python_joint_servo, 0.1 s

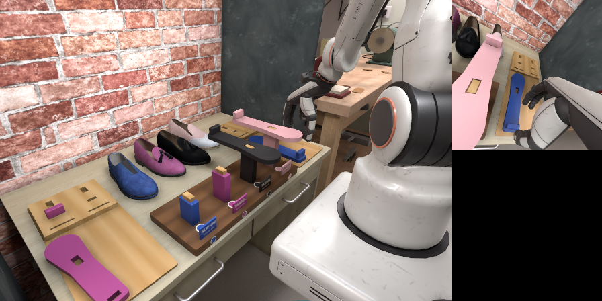R joints 52 16 126 44 22 -79, 418 -343 101, -13 7 -99, 92 -37 -14, 67, tips 21 22 176, 33 110 178, 9 111 178, -14 58 91, -31 57 82. Torso joints 508. Base. Camera 28 453 495, 60 -64 -48, -73 -68 0
arm.servo_j([0.903, 0.280, 2.197, 0.760, 0.385, -1.380])
arm.gripper.move(0.067)
arm.move_thumb(0.021, 0.022, 0.176)
arm.move_index(0.033, 0.110, 0.178)
arm.move_middle(0.009, 0.111, 0.178)
arm.move_ring(-0.014, 0.058, 0.091)
arm.move_little(-0.031, 0.057, 0.082)
torso.move(0.508)
base.move(0.000, 0.000, 0.000)

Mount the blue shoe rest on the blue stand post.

arm.servo_j([0.857, 0.282, 2.172, 0.525, 0.333, -0.978])
arm.gripper.move(0.069)
arm.move_thumb(0.021, 0.021, 0.176)
arm.move_index(0.033, 0.111, 0.178)
arm.move_middle(0.009, 0.112, 0.178)
arm.move_ring(-0.014, 0.057, 0.093)
